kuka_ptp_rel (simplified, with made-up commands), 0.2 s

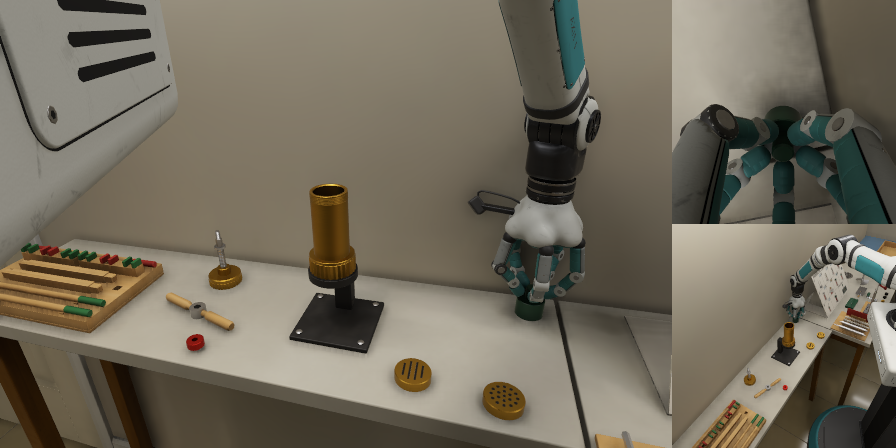R joints 52 83 57 0 41 43, 460 -510 48, 0 0 -100, -9 -100 0, 23, tips 0 -21 144, 18 -6 143, 11 15 143, -11 15 143, -18 -6 143. Torso joints 910. Base. Camera -68 -163 433, 90 -9 -42, -12 -99 -5

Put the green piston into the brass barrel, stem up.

PTP_REL {A1 0.07, A2 0.05, A3 -0.01, A4 0.00, A5 -0.04, A6 -0.08}
GRIP(40.7)
SET_index({index_x 2.1, index_y -0.3, index_z 1.3})
SET_middle({middle_x 1.2, middle_y 1.7, middle_z 1.1})
SET_ring({ring_x -0.8, ring_y 1.5, ring_z 1.2})
SET_little({little_x -2.3, little_y -0.5, little_z 1.4})
